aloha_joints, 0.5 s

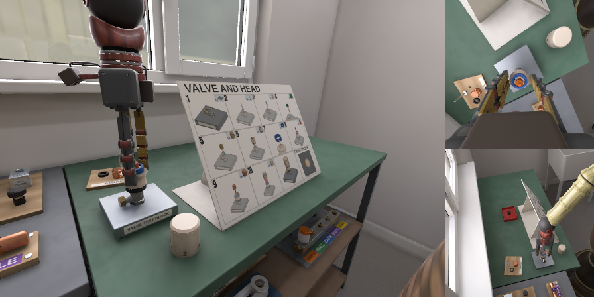R joints 21 22 34 90 0 34 120, 553 -201 881, -1 0 -100, -63 77 1, 53. Torso joints 249. Base. Camera 241 48 1046, 42 -85 -31, -89 -45 4
[0.368, 0.377, 0.598, 1.570, -0.001, 0.599, 2.089, 0.40, 0.249, 0.000, 0.000, 0.000]

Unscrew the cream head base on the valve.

[0.369, 0.373, 0.601, 1.574, 0.000, 0.590, 2.525, 0.27, 0.249, 0.000, 0.000, 0.000]
